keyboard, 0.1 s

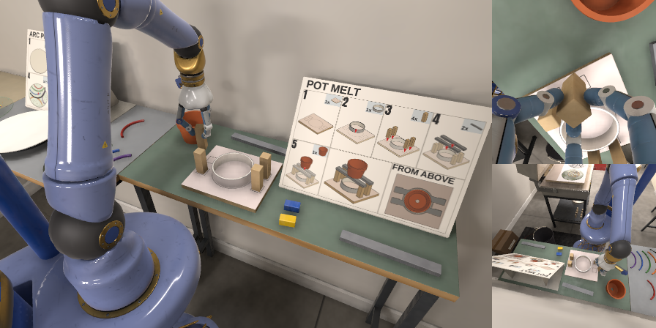R -145 489 727, 0 100 0, 99 0 11, 26, tips 0 -21 145, 18 10 145, -18 10 146. Base. Camera 606, -2 65 76, 100 3 0

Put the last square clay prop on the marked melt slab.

> d7 f6 s3 e5 x15
